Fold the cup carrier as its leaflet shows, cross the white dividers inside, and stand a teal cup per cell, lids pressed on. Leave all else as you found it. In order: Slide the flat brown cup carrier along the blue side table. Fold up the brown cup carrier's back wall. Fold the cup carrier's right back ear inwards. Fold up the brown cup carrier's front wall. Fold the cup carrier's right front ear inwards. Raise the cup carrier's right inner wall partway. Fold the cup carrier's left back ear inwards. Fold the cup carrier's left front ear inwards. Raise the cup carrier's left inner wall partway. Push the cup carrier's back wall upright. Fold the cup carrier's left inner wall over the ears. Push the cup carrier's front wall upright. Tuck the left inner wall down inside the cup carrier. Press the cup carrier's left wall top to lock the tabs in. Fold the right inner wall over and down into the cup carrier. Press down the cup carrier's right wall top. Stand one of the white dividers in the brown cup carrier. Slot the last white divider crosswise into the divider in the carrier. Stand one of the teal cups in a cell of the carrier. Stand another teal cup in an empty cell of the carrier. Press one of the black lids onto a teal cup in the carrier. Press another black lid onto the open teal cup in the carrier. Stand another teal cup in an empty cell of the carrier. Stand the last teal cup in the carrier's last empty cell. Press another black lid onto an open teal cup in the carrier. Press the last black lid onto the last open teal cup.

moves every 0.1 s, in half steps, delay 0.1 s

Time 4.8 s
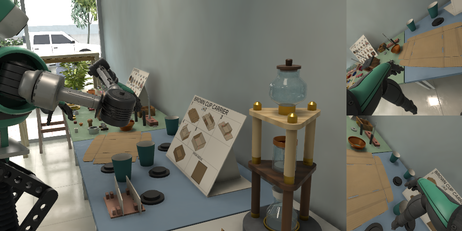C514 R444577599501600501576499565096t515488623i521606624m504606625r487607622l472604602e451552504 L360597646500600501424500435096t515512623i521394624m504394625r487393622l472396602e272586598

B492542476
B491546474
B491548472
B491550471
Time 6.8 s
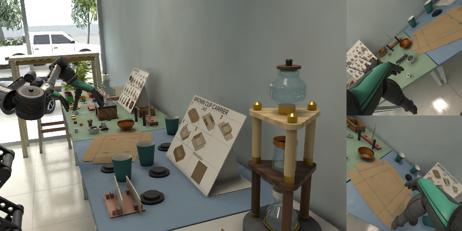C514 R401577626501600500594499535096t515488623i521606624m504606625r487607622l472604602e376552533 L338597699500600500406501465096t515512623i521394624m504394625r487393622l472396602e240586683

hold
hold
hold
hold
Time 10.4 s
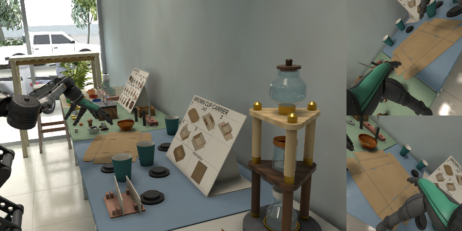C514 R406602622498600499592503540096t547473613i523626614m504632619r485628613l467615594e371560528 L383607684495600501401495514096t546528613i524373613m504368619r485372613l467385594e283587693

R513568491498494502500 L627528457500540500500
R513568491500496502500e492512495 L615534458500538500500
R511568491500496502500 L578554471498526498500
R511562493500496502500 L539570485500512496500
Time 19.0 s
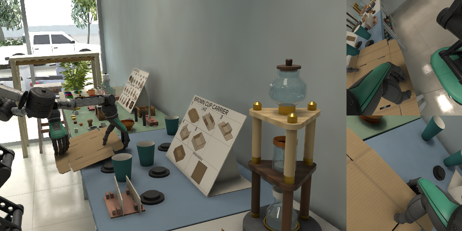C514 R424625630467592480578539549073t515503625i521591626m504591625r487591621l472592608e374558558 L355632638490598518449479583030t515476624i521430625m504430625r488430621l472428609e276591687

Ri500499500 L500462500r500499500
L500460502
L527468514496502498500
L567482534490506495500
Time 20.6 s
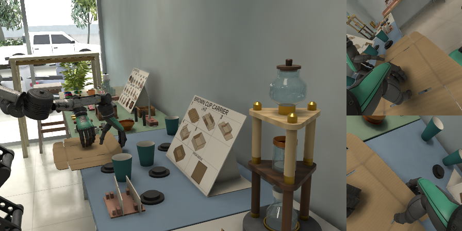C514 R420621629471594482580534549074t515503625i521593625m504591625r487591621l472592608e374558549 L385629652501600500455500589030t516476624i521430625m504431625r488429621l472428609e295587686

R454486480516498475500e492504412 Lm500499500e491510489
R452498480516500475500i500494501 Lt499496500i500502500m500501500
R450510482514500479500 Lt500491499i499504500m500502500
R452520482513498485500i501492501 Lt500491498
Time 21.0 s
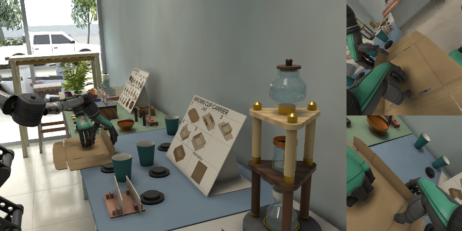C514 R411619624490599493585513552075t515503625i521594625m504592625r487591621l472592608e372560532 L385629651501600501455500589030t516476624i522430625m504431625r488429621l472428609e295588685

R465520487507498491500i501491501m500498500
R482514496 Lt500493499
R511504507502500498500i501490500m500498500 Lt500498500i500502500m500499500
R538498519504500496500i500490500m500498500 L495530507t500502501
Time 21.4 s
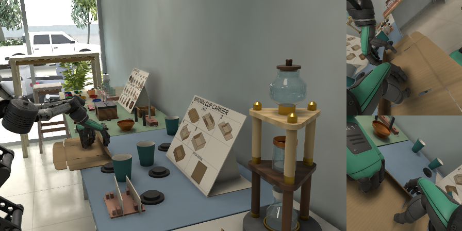C514 R406621622497600498585504553074t515503625i521593625m504591625r487591621l472592608e369562527 L385629651501600499455501589022t516470623i521432625m504433625r488429621l472428609e295588685

R554502525504498496500 Lt499503501i500500501m500498500
R561514527502498498500m500501500 Lt499504501
R546518520m500501500
R523510510i500501500 Lt499504501i499499500m500499500
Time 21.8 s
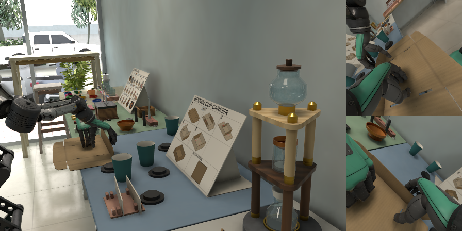C514 R417622627500600500585500553069t515503625i521585625m504590625r487591621l472592608e371563533 L385629651501600499455502589023t516470623i521432625m504432625r488429621l472428609e295588685

R508504503i500504500 Lt499505501
Ri500506500
hold
Lt500501501i500501500
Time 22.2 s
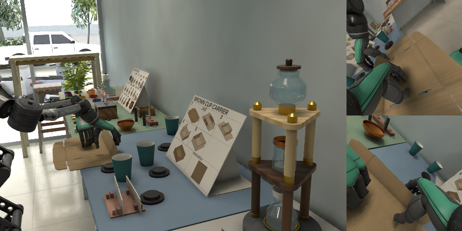C514 R418623627500600500585500553072t515503625i521589625m504591625r487591621l472592608e371563534 L385630651501600499455501589023t516470622i521432624m504431624r488429621l472428609e295588685

R504502504 Lt500499500i500502500m500501500
R507504505
Lt500498500
hold
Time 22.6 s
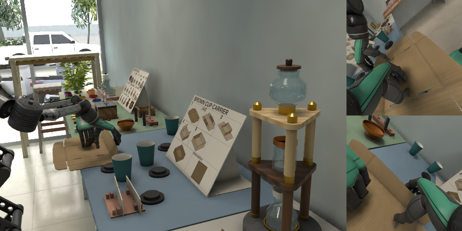C514 R418623628500600500585500553072t515503625i521590625m504591625r487591621l472592608e371563535 L385630651501600499455501589023t516470622i522432624m504431624r488429621l472428609e295588685

hold
R523500464500504500500t500502500i500496500m500497500r500496500l500496501e502486472
R542498426500508500500t500508500i500491500m500491500r500491500l500491501e497478446
R548498409500508500500t500511500i500488500m500488500r500488500l500489501 Lt499500501
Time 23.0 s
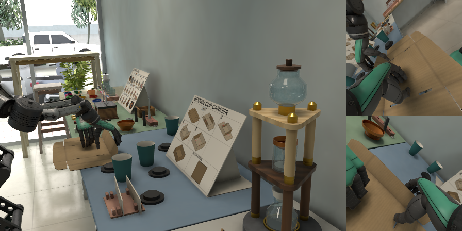C514 R421623623500600500586500551070t515504625i521588625m504589625r487589621l473589609e371561529 L385630651501600499455501589023t516469622i522431624m504432624r488429621l472428609e295588685

R544498412500508500500t500510500i500495500m500494500r500495500
R517498422498508500500t500503500i500495500m500495500r500495500l500499499 Lt499501501
R485494439t500502500i500498500m500497500l500500499 Lt499502501i499502501
R451496464m500498500r500494500l500497500 Lt499503501i499501501m500499501
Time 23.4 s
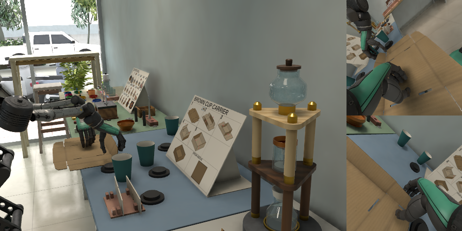C514 R426622605501600500589499546051t515514625i521580625m504580625r487580622l473581609e367557516 L385630651501600500455501589022t516469623i522431624m504432624r488429621l472428609e295588685

R427498490t500511498i500494499m500498499r500495500l500496500 Lt499504501
R420498521t501520497i500489499m500496499e493502489 Lt499504501i499499500
R428498546t501517497 Lt499504501
R454500568t500493501i500502501m500501501r500503500l500503500 Lt499505501
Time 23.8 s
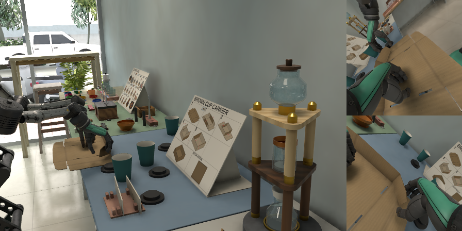C514 R411621604501600500589499546033t516527623i521573625m504576625r487575622l473577609e365558513 L385629651501600499455501589023t516470623i521432625m504432625r488429621l472428609e295588685

R479502584t499486502i500507501 Li500499501
R510504587500500502500i500509501
R531506580i500505500m500501500 Lt499504502i500500501
R526504550 Lt499503501
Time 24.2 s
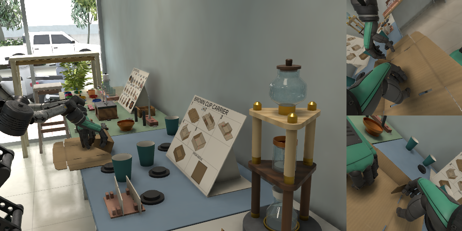C514 R408621621500600500589500546046t515517624i521578626m504578626r487578622l473580609e369563528 L385629651501600499455501589023t516470623i521432624m504432625r488429621l472428609e295588685

R509500511 Lt499504501
R487488465i501501500 Li500499500
R474474434e490476429 Lt499505501
R476446434i500499500e492462426
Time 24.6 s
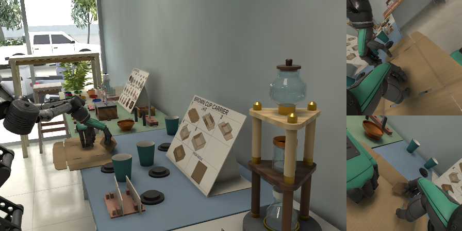C514 R408619620500600500589500546048t515516624i521580626m504578625r487578622l473580609e368561523 L385629651501600499455501589023t516470623i521432625m504432625r488429621l472428609e295588685

R476428450502498498500i500498500e490460437
R439458471507492489500 Lt499502501i500500501
R394506487512486481500
R371532495516484477500i500499500 Lt499501501
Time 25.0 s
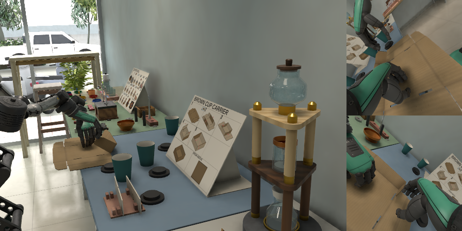C514 R397609611507600504587492549047t515516624i521578626m504578625r487578622l473580609e363558510 L385630651501600499455501589023t516470623i521432624m504432625r488429621l472428609e295588685

R369536497516484475500 Lt499502501
R371538499518482474500e451536472 Lt499503501
R379542499518484474500e452536480 Lt499504501
R415556497518490476500 Li500499500
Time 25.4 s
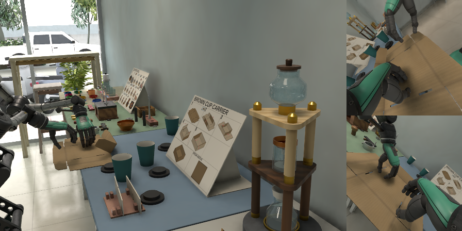C514 R369616611525595519576469557047t515516624i521578626m504578625r487578622l473580609e352566504 L385629651501600499455501589023t516470623i521432625m504432625r488429621l472428609e295588685

R454568498516494480500 Lt499505501
R484570501515496483500
R508558505513498485500
R529532512 Lt499503502i500500501
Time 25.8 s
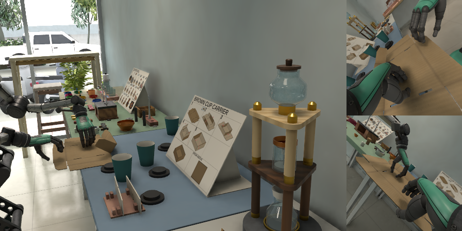C514 R361631611540586532567449555047t515516624i521578626m504578625r487578622l473580609e345573504 L385630651501600499455501589023t516470622i521432624m504432625r488429621l472428609e295588685

R541504514 Lt499501501i499501501
R533476511498500502500e520486502
R519458506496500504500 Lt499502501
R523452510491500509500 Lt499503501i500500501
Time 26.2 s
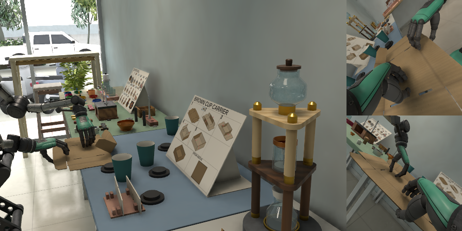C514 R367629613539586532567449555050t516513625i521578626m504578625r487578622l473580609e348571504 L385629651501600499455501589023t516470623i521432625m504432625r488429621l472428609e295588685

R535454515487500515500t499505500 Lt499504501
R544460520484500520500 Li500499500
R550468522482500522500t498509500 Lt499505501
R556482523482500520500t498511500 Lm500499500
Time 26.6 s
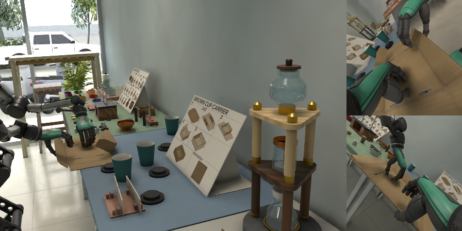C514 R373620615529593523572463559054t516509625i521578626m504578625r487578622l473580609e355567507 L385629651502600499455501589023t516470623i521432625m504431625r488429621l472428609e295588685

R558494525484498520500t498512499e539480533
R558508523485500517500t498513499e535484533
R554516521489500513500t498513499e527492532 Li500499501
R535514515t498512499
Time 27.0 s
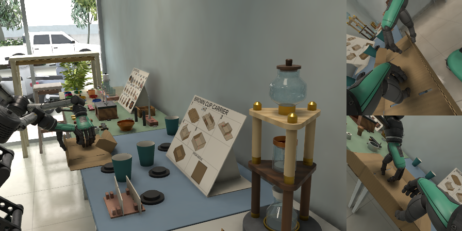C514 R383620619515598512576480562050t515513624i521578626m504578625r487578622l473580609e362564514 L385629651501600500455501589023t516470623i521432624m504431625r488429621l472428609e295588685

R512504505498500502500t498512499
R481494494
R456490482t499512498
R445500473
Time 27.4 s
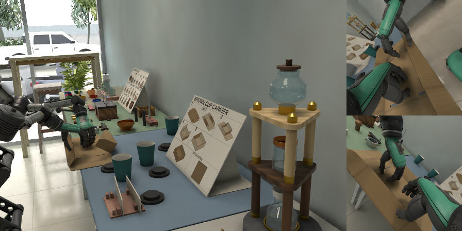C514 R382620619513598511576483562045t513518624i521578626m504578625r487578622l473580609e361564513 L385629651501600499455501589023t516470623i521432625m504431625r488429621l472428609e295588685

R453514462498498500500t501506499 Lt499506502
R483512441498494502500t500501500
R511506421498492502500t501495501
R524502412496490504500t501492501
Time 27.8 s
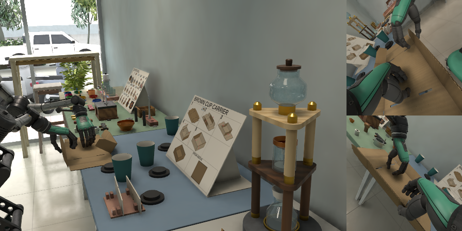C514 R374621608513599511575483564038t514525623i521578626m504578625r487578622l473580609e355558501 L385629651501600499455501589023t516469623i521432625m504431625r488429621l472428609e295588685

R531500417496490504500t501492501
R550496451498494502500e487448465
R565496490e510476497 Lt499506501
R571496526498498502500
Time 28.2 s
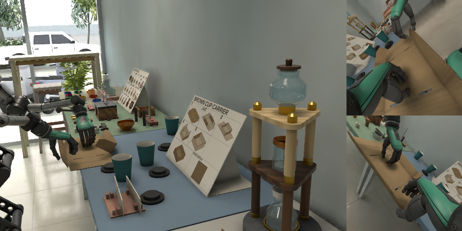C514 R383621594511599510571485569047t515516624i521578626m504578625r487578622l473580609e352548493 L385629651501600500455501589023t516470623i521432625m504431625r488429621l472428609e295588685

R565496551
R546496568500500500500
R525498576500502500500
R495498579500510500500t500501500
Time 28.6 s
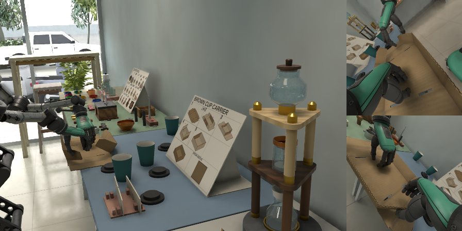C514 R394620605510599510571486569048t515515624i521578626m504578625r487578622l473580609e360554504 L385629651501600499455501589023t516470623i521432625m504431625r488429621l472428609e295588685

R468500575500516498500
R445506557500520500500e511546557
R435506538500522500500t501501500e504540548
R458504520500514500500t501502500
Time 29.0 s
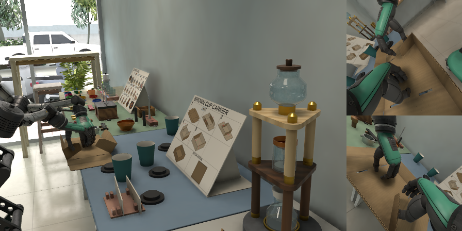C514 R386620618511599508579486560048t514515624i521578626m504578625r487578622l473580609e363563516 L385629651501600499455501589023t516470623i521432625m504431625r488429621l472428609e295588685

R492500505
R537488487500490500500t501501500
R568470470500478500500t501500500
R561440459500480500500t501499500
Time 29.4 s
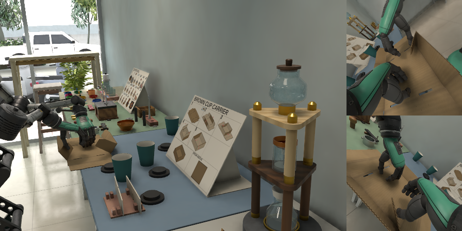C514 R389617617511599509576486563046t515517624i521578626m504578625r487578622l473580609e364559512 L385629651501600499455501589023t516470623i521432625m504431625r488429621l472428609e295588685

R533424447502484498500t500499500
R503452417506488495500
R482494385509490493500
R471516370511492491500
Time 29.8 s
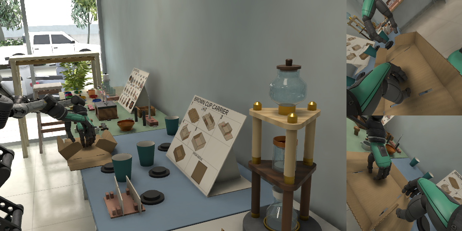C514 R391607602513598513570482569047t515516624i521578626m504578625r487578622l473580609e353545493 L385629651501600499455502589023t516470623i521432625m504431625r488429621l472428609e295588685

R471518376511492491500 Lt499505502
R481512425
R494506476500498500500
Lt499505501
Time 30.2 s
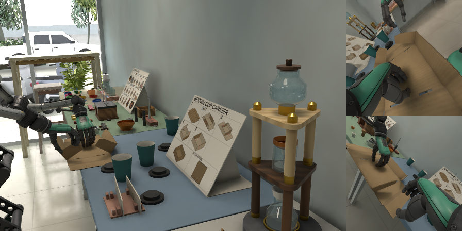C514 R386609582518596520565473571047t515516624i521578626m504578625r487578622l473580609e339532482 L385629651501600499455501589023t516470623i521432625m504431625r488429621l472428609e295588685

hold
R504508502500500500500 Lt499506501
R506534499505500493500
R506566499513500489500
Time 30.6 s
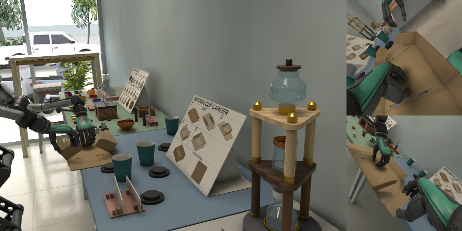C514 R386610582519596520565473571047t515516624i521578626m504578625r487578622l473580609e340534482 L385629651501600499455501589023t516470623i521432625m504431625r488429621l472428609e295588685

R502582500517500486500
R502588500517500484500
R506578503515500487500
R523552510511500491500e516542521
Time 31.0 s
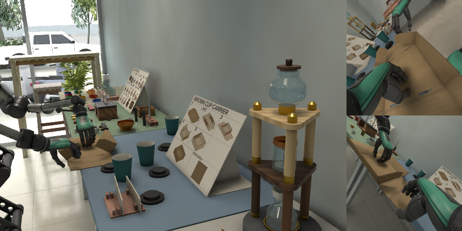C514 R387628582529591531561458567047t515516624i521578626m504578625r487578622l473580609e342545485 L385629651501600499455501589023t516470623i521432625m504431625r488429621l472428609e295588685

R535518515506498495500
R533476513
R517448513498496502500
R506430522492490505500
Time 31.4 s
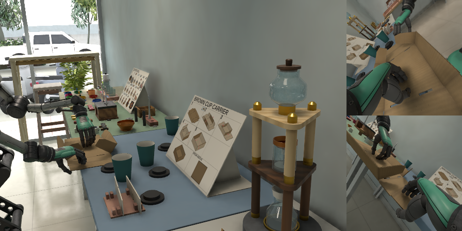C514 R392628584531589535559454566048t516515624i521578626m504578625r487578622l473580609e344545487 L385629651501600499455501589023t516470623i521432625m504431625r488429621l472428609e295588685

R497426532489484507500
R492436541489480509500
R492446547489478509500t499505500
R491454557487478509500
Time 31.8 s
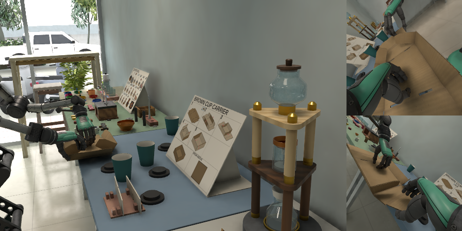C514 R391615590522593531553462576051t515512624i521578626m504578625r487578622l473580609e346539486 L385629651501600499455501589023t516470623i521432625m504431625r488429621l472428609e295588685

R488460569485476509500t499507500e553488535
R485470580485472509500t500508500
R481480586483472510500
R477494586483476508500t501507499
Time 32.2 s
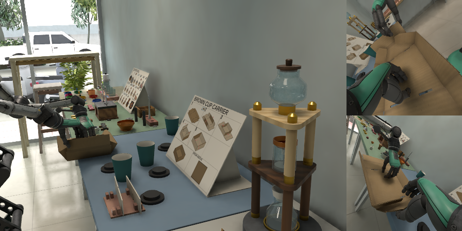C514 R387607604511597523540474588049t514514625i521578626m504578625r487578622l473580609e359537496 L385629651501600499455501589023t516470623i521433625m504431625r488429621l472428609e295588685

R475506586488482505500
R482512570494490503500t500508499
R491508539
R504492502498498500500t501507500i500499500r500499500
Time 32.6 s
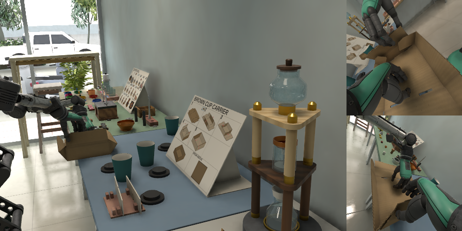C514 R382608619505599516531483593051t514512624i521578626m504578625r487578622l473581609e369539508 L385629651501600499455501589023t516470623i521433625m504431625r488429621l472428609e295588685

R517468468494494503500t502508500i500497500m500498500r500494500
R525450446490494505500t501502500i499500500m500500499r500501500e481440462
R527444437488494505500i500501500m500500499r500502500e472446456
R522456450490494503500t501499500m500501500 L493512507
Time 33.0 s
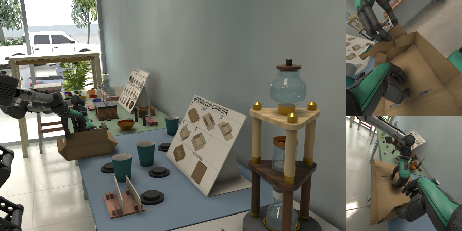C514 R385601611504599511528488595045t514517625i521576626m504577625r487576622l473580609e365530501 L385629651501600499455501589023t516470623i521432625m504431625r488429621l472428609e295588685

R510478475 L493476507
R508496505496490502500 L494436505
R513504533494472501500 L498406500t499502500
R516506549492458499500 L503414508502490500500i500499500
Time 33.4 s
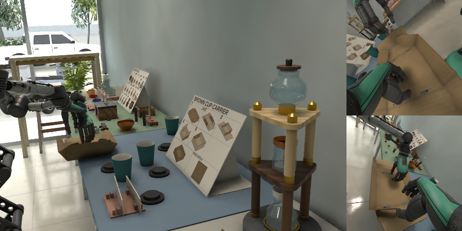C514 R388597608501600507521493597047t515516625i521578626m504578625r487578622l473580609e366528503 L384620652500600500455500589029t515475624i521431625m504431625r488429621l472428609e296586688

R519506557492454501500 L516440527500470502500
R521506556492454501500 L528466544500456502500
R519506557492454499500 L533486551500446500500
R514504547494464499500 L533498553500442500500
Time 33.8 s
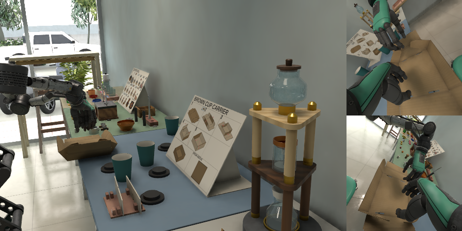C514 R392598619500600501487499599047t515516625i521578626m504578625r487578622l473580609e376530520 L389609659500600501435499576031t515476624i521430625m504431625r488429621l472428609e296584690

R504502524498482500500 L533502555500440500500
L535502555500440500500
L535502553500440498500
L535504553502442498500
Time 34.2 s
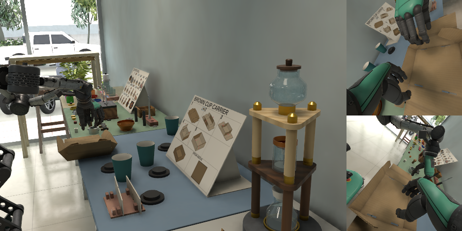C514 R394598624500600499475501597047t515516625i521578626m504578625r487578622l473580609e377531524 L397609672500600499406500534031t515476624i521430625m504431625r488429621l472428609e295585689

L535504555502442500500
L537504555502440500500
L537504555502440500500
L528502544502452500500
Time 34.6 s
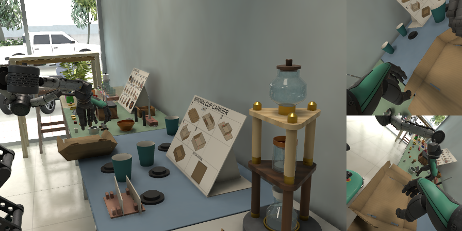C514 R394599624500600499475501597047t515516625i521578626m504578625r487578622l473580609e377531524 L405609684500600500400500490031t515476624i521430625m504431625r488429621l472428609e300585686

L514500521502476500500
R500500500
L498502500500500500500
hold
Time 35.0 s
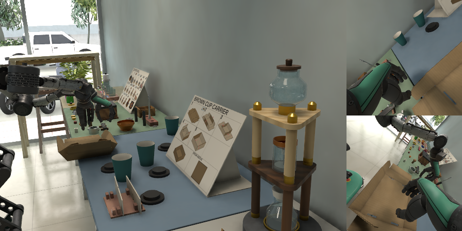C514 R394599624500600499475501597047t515516625i521578626m504578625r487578622l473580609e377531524 L407609687500600500402500479031t515476624i521430625m504431625r488429621l472428609e301585685

hold
hold
hold
R498498498e500492500
R496496496
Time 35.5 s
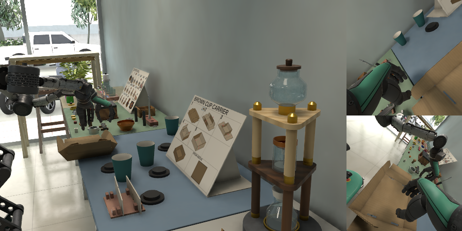C514 R394599623500600499475501597047t515516625i521578626m504578625r487578622l473580609e377530524 L407610687500600500402500480031t515476624i521430625m504431625r488429621l472428609e301585685

hold
L500500498
hold
hold
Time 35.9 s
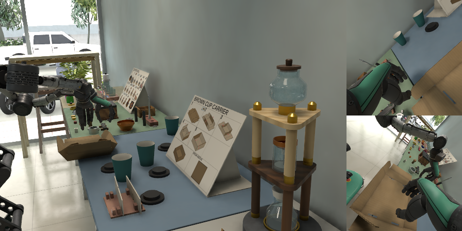C514 R393598623500600499475501597047t515516625i521578626m504578625r487578622l473580609e377530524 L407610687500600500402500480031t515476624i521430625m504431625r488429621l472428609e301585685

R500534500500498500500 Lt500506500i500494500m500493500r500494500l500494500
R500568500 Lt500508500i500493500m500492500r500493500l500492500
R498584500 Lm500493500
R500582500e501532516 L500504500i500497500r500497500
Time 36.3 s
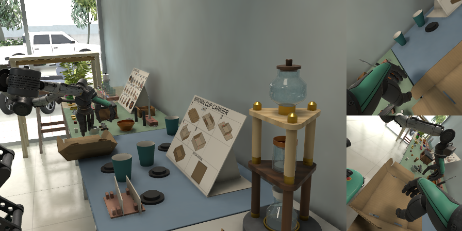C514 R393610623500600499474501597047t515516625i521578626m504578625r487578622l473580609e377536526 L407610687500600500402500480044t515483624i521423625m504423625r488423621l472421609e301585685

R500580500e499534516 L496522502
R498576500e497536516 L494544503500498500500
R498564500e497530514 L494554503
R500550498 L490552497
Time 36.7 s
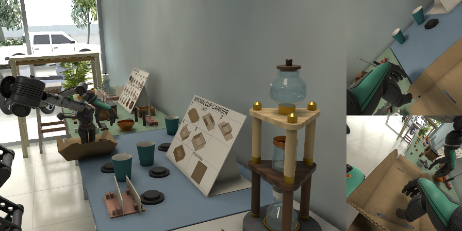C514 R393628623500600499474501597047t515516625i521578626m504578625r487578622l473580609e377543530 L406619687500600500402500479046t515484624i521423625m504423625r488422621l472420609e299586684

R500538498 L459532490
R500530500 L426510478
R500530496t499500500 L418498463
Rt499501500 L431496450
